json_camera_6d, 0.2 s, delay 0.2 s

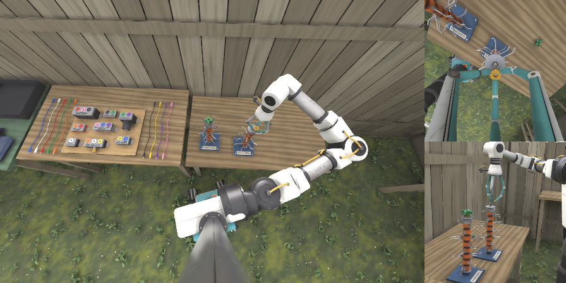R 245 -76 895, 1 36 93, 100 -1 0, 24, tips 0 -18 198, 16 9 199, -16 9 199. Base. Camera 1164, -1 -36 -93
{"arm": {"position": [0.245, -0.076, 0.895], "rotation": [-0.005, -0.933, 0.360, 1.000, -0.007, -0.004], "gripper": 0.024, "thumb": [0.000, -0.018, 0.198], "index": [0.016, 0.009, 0.199], "middle": [-0.016, 0.009, 0.199]}, "base": [0.000, 0.000, 0.000]}

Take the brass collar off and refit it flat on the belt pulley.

{"arm": {"position": [0.239, -0.083, 0.901], "rotation": [-0.005, -0.933, 0.361, 1.000, -0.006, -0.001], "gripper": 0.009, "thumb": [0.000, -0.010, 0.196], "index": [0.005, 0.003, 0.195], "middle": [-0.003, 0.002, 0.195]}, "base": [0.000, 0.000, 0.000]}
